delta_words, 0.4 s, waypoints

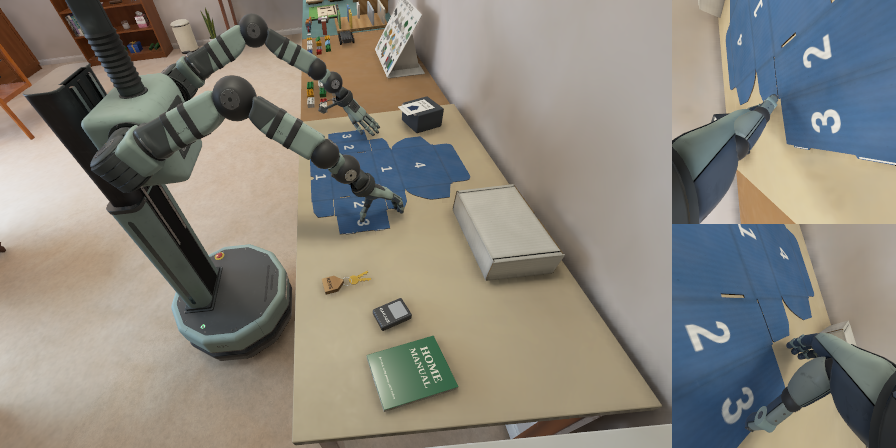R 66 660 657, 1 98 -18, 91 6 40, 81, tips 13 -17 100, 18 95 101, 3 96 102, -11 96 99. L 22 660 1152, 4 90 44, -80 -23 55, 25, tips 47 -87 63, 22 -121 81, 3 -128 85, -15 -122 82. Base. Camera 1462, -7 72 69, 100 9 0

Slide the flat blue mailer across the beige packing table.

R left 10 down 20 away 5 tipaway 0t500499499i500500501m500500500r500500500 L left 10 down 20 near 5 tipaway 0 close 1t500500500i500502502m500500500r500500500 B500499500
